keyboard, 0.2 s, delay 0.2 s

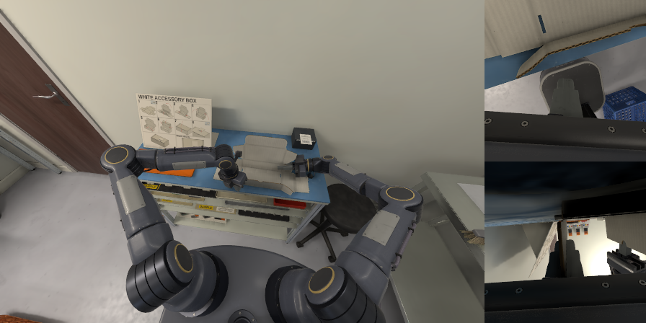R 194 661 509, -95 27 15, -16 0 -99, 2. L -21 647 375, 19 98 0, 86 -17 -48, 0. Base. Head 8 50. Camera 703, 0 77 64, 100 0 0

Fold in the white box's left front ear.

R> x1 L> a14 f5 w31 q2
